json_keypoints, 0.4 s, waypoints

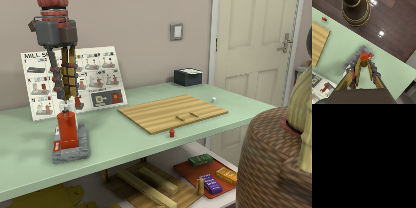R 519 413 1057, 0 -1 -100, -46 89 -1, 23. Camera -176 615 1253, 77 -55 -33, -59 -81 -2
{"arm": {"points": [518.4, 414.0, 1177.3, 528.5, 394.3, 1057.4, 508.7, 432.4, 1057.2]}}

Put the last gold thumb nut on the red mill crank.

{"arm": {"points": [527.4, 417.6, 1161.7, 537.0, 399.3, 1041.8, 517.9, 434.4, 1041.6]}}
